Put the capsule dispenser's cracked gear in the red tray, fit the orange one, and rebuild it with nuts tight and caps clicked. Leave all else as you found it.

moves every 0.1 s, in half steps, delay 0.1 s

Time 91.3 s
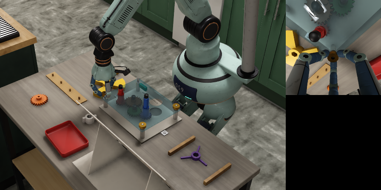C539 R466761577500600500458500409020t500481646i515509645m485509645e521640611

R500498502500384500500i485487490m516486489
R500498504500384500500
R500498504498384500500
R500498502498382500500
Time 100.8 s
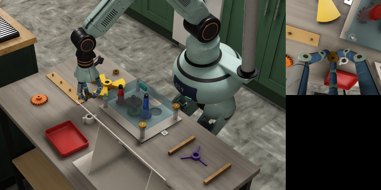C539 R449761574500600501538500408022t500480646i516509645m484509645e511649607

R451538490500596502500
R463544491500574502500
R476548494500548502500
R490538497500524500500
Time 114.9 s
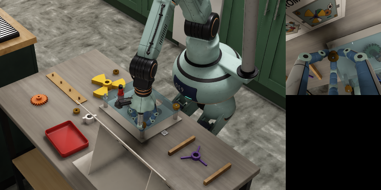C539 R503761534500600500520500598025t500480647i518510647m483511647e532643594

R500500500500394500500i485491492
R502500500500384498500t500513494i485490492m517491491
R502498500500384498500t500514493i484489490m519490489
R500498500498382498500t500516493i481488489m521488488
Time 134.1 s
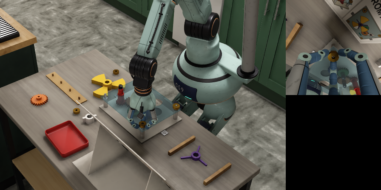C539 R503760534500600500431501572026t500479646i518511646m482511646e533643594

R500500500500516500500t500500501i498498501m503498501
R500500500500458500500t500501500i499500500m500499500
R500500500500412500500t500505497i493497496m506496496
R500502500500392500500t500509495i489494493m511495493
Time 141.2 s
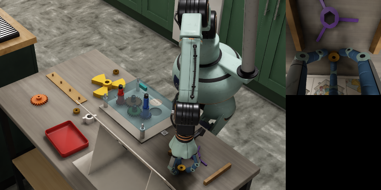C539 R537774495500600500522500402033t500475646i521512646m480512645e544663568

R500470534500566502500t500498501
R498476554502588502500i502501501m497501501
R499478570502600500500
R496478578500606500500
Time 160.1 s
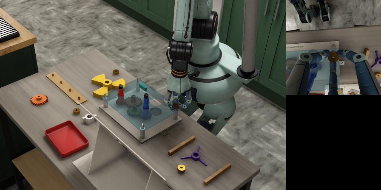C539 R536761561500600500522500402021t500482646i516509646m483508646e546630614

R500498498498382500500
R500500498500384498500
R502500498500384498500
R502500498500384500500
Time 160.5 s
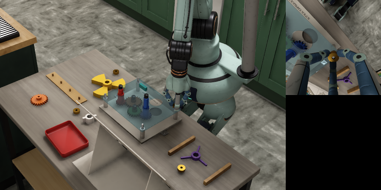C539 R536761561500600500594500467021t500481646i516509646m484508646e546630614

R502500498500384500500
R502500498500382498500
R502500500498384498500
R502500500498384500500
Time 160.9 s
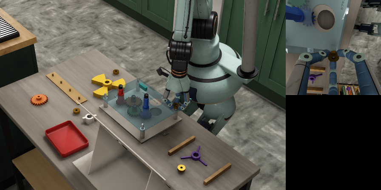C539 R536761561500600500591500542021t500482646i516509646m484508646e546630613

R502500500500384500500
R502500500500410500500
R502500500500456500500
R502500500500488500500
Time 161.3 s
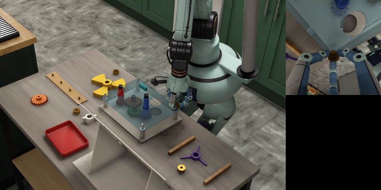C539 R536761561500600500540500592021t500482646i516509646m484509646e546630614

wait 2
Rt500509496i489494495m511495495
Rt500499500i499500500m501500500
Rt500498500i502501500m498501500
Rt500496500i503502500m496502500
R500500500t500497500i503502500
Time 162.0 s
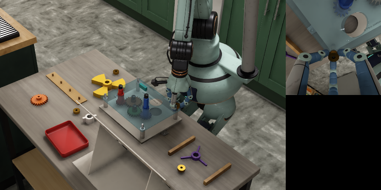C539 R536760561500600500538500593025t500479646i518510647m483510646e546630614

Ri502501500
Ri502501500
Rt500499500m499501500
R500500500500526500500i501501500m499501500
R500500500500574500500t500499500
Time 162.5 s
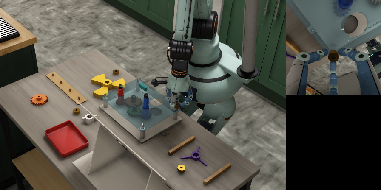C539 R536760561500600500538500593031t500477646i521512647m480511646e546630614

R500500500500606500500t500499500
R500500500500616500500
R500500500500618500500
R500500500502616500500
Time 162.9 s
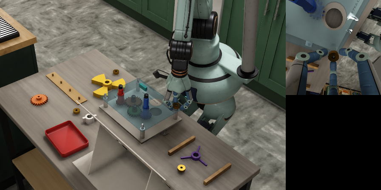C539 R536760561500600500589500546033t500475646i522512647m479512646e546630614

R500500500502618500500
R500500500500616502500
R500500500500616502500
R500500500500618500500
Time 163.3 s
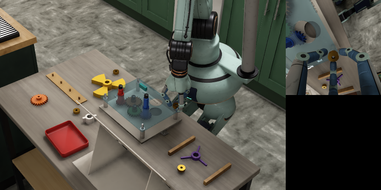C539 R536760561500600500592500460033t500475646i522512647m479512646e546630614

R500500500500616500500
R500500500502616500500
R500500500502616500500
R500500500500618500500
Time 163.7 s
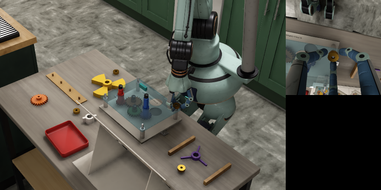C539 R536760561500600500527500404033t500475646i522512647m479512646e546630614

R500500500500616502500
R500500500500618502500
R500500500500616500500
R500500500500616500500
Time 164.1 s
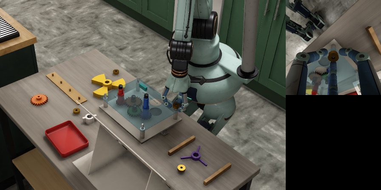C539 R536760561500600500441500419033t500475646i522512647m479512646e546630614

R500500500500618500500
R500500500500618500500
R500500500500616502500
R500500500502618502500
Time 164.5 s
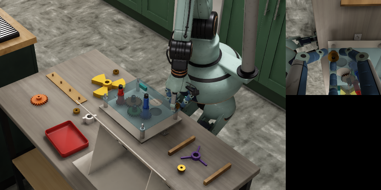C539 R536760561500600500400500506033t500475646i522512647m479512646e546630614

R500500500500618500500
R500500500500616500500
R500500500500616500500t500510500i491495500m509495500
R500500500502616502500t500504499i494497498m504498499
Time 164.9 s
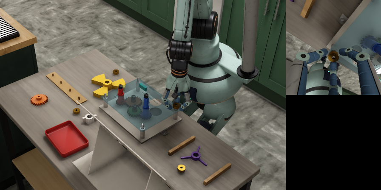C539 R536760561500600500433500574033t500475646i522512647m479512646e546630614

R500500500502590502500t500503500i496498500m503499500
R502500500500544500500t500503499i495498498m503498499
R502500500500486500500t500510497i487494495m511493495
R500500500500428500500t500510496i485493493m513492494
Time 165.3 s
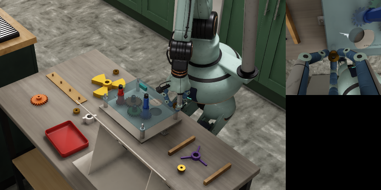C539 R536760561500600500490500599024t500480646i519509647m483511646e546630614

R500500500500392498500t500511495i484492492m514492493
R502500502498382498500t500512494i483491491m517491491
R502500502498384500500t500514493i481490489m519490489
R500500500500384500500t500515493i479488488m521489488
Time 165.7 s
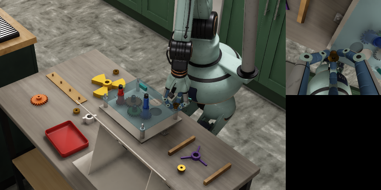C539 R536761561500600500428500570021t500482646i517509647m484509646e546630614

R500500500500384498500t500516492i478488487m521489487
R500500500500382498500i479488487
R500500500500384500500m522489487
R500498500500384500500
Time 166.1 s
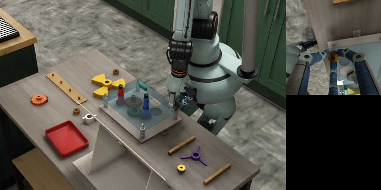C539 R536761561500600500403500477020t500482646i516508646m484509646e546630614

R500498500500384498500
R500500500500382498500
R500500500498384498500
R500498500498384498500
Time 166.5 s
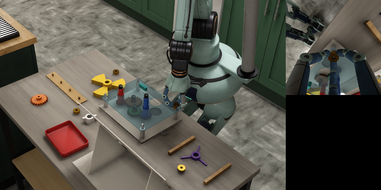C539 R536761561500600500447500415020t500482646i516508646m484509646e546630614

R500498498500382500500
R500500498500382500500
R500500498500382500500
R500498498500384500500
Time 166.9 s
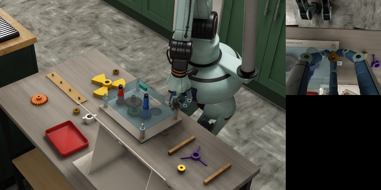C539 R536760561500600500533500405020t500482646i516507646m484509646e546630614

R500498498500382498500
R500500498500382498500
R502500498498384498500
R502498498498384500500
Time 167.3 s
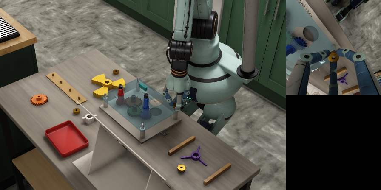C539 R536760561500600500594500466020t500482646i517507646m484510646e546630614

R502498498500382500500i478491488m521489488
R502500500500382500500
R502500500500384498500
R502498500500384498500
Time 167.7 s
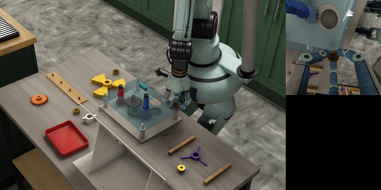C539 R536760561500600500579500561020t500482646i517507646m484509646e546630614

R502500500500410500500
R502500500500458500500
R502500500500490500500
hold
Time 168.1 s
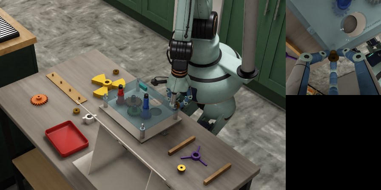C539 R536760561500600500539500592020t500482646i517508646m484509646e546630614

hold
Rt500508497i488495495m511494495
Rt500501500i499500500m501500500
Rt500498500i502501500m498501500
Rt500496500i503502500m497502500
Rt500496499i503502499m496502499
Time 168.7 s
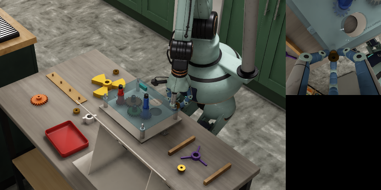C539 R536760561500600500538500592025t500480647i519509647m483510646e546630614

Rm497502500
Ri502502500
Rt500499500
R500500500500526500500i501502500m499500500
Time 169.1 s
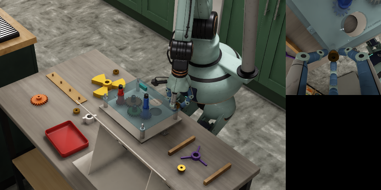C539 R536760561500600500539500592031t500477646i521511646m480512646e546630614

R500498500500574500500t500499501
R500498500500606500500t500499501i500501500
R500500500500616500500
R500502500500618502500
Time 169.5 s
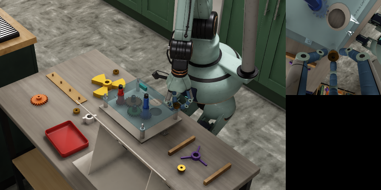C539 R536760561500600500584500555033t500476647i522512646m479512646e546630614

R500500500500618502500
R500500500500618500500
R500500500500616500500
R500500500502618500500
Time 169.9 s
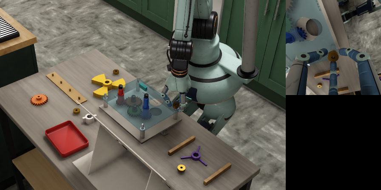C539 R536760561500600500595500469033t500475647i522512647m479512646e546630614

R500500500502618500500
R500500500500618500500
R500500500500618500500
R500500500500618500500
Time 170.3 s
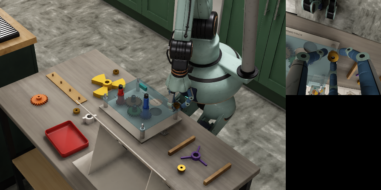C539 R536760561500600500535500406033t500475647i522512647m479512646e546630614

R500500500502616502500
R500500500502618502500
R500500500500620500500
R500500500500618500500
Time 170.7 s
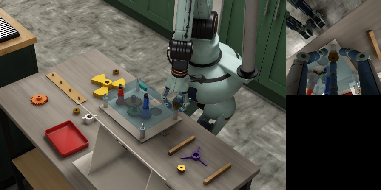C539 R536760561500600500439500421033t500475647i522512647m479512646e546630614

R500500500500616502500
R500500500500618502500
R500500500500616500500
R500500500500618500500t500510500i490495500m509495501
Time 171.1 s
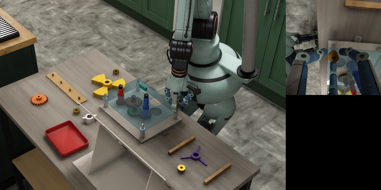C539 R536760561500600500401500486033t500475647i522512647m479512646e546630614

R500500500500618502500t500503499i496498499m503498499
R500500500500590502500t500504500i497498500m503499500
R500500500500542500500t500503499i497499499m503498499
R500500500500486500500t500507498i491496497m508495497
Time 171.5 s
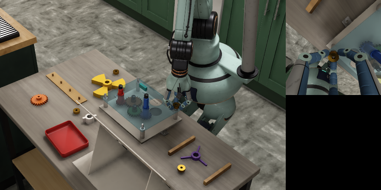C539 R536760561500600500417500556025t500480647i519510647m482511646e546630614

R500500500500432500500t500510496i486493494m513492494
R500500500500400498500t500508497i489494495m511494495
R500500500500390498500i490493495m512494495
R500500500500388500500t500509496i489492494m513494494
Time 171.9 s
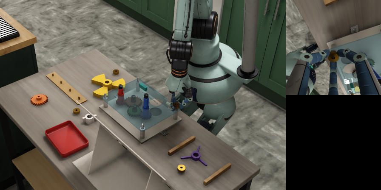C539 R536760561500600500400500506022t500482646i516510647m483510647e546630614

R500500500500390500500t500510495i488492493m514493493
R500500500500390498500t500511495i487492493m515493493
R500500500500388498500
R500500500498390500500
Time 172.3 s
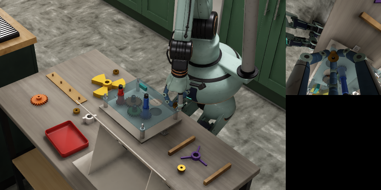C539 R536760561500600500429500429021t500482646i517509646m483510646e546630614

R500498500498390500500
R500498500500390498500
R500500500500390498500
R500500500500390500500
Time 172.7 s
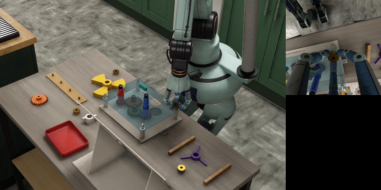C539 R536760561501600500505500400021t500482646i517509646m483510646e546630614

R500498498500390500500
R500500498500390500500
R500500500500390500500
R500500500500390498500
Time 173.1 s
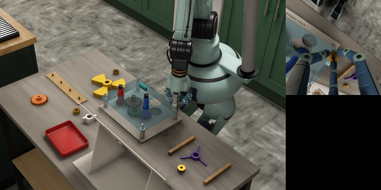C539 R536760561500600500584500446021t500482646i517509646m484510646e546630614

R500500500500390498500
R500500500498390500500
R502500500498390500500
R500498500500390500500
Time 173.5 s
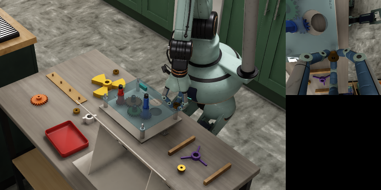C539 R536760561500600500599500516021t500482646i517508646m484510646e546630614

R500498500500390500500
R500498500500414498500
R500498500500458500500
R500496500
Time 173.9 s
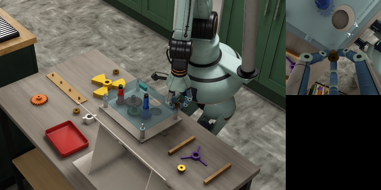C539 R536760561500600500566500575021t500482646i517508646m484510646e546629614

R502494500500500500500t500509496i489494495m512493494
R500494500t500508497i491495496m510494495
hold
hold
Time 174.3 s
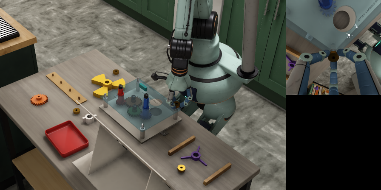C539 R536759561500600500565500576022t500482647i518509647m484510646e546629615

hold
R500482500
R502468498500504500500
R509476491500520500500
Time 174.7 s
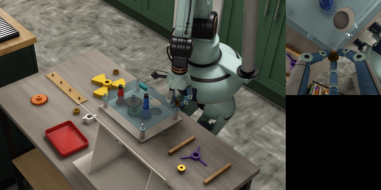C539 R536756561500600500565500576022t500482647i518509647m484510646e547629617

R517490481500542500500
R533510460500568500500i489495495m510493494
R550528443500586500500t500510496i488494495m511492494
R559538434502596500500t500511495i487493494m513491493
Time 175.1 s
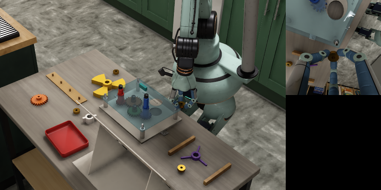C539 R542756555500600500589500545022t500482647i517509647m484510646e548629615

R561538430500602500500i486493493
R563538430500606500500
R563538430500606500500
R563538428498604502500m514492493
